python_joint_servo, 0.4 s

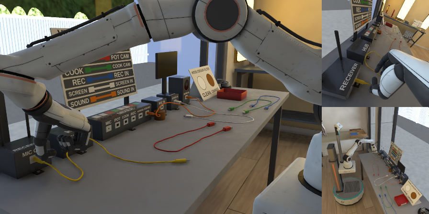R joints -44 51 60 -69 104 111, 657 361 53, 26 1 -96, 7 -100 0, 7, tips 24 46 155, 25 87 157, 9 62 105, -14 57 94, -30 55 85. Torso joints 394. Base. Camera -25 703 372, 65 -72 -25, -74 -67 0
arm.servo_j([-0.773, 0.898, 1.047, -1.210, 1.818, 1.942])
arm.gripper.move(0.007)
arm.move_thumb(0.024, 0.046, 0.155)
arm.move_index(0.025, 0.087, 0.157)
arm.move_middle(0.009, 0.062, 0.105)
arm.move_ring(-0.014, 0.057, 0.094)
arm.move_little(-0.030, 0.055, 0.085)
torso.move(0.394)
base.move(0.000, 0.000, 0.000)

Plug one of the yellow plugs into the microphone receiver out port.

arm.servo_j([-0.777, 0.885, 1.189, -1.149, 1.735, 2.077])
arm.move_index(0.025, 0.087, 0.156)
arm.move_middle(0.009, 0.061, 0.105)
arm.move_ring(-0.014, 0.057, 0.093)
arm.move_little(-0.030, 0.056, 0.084)
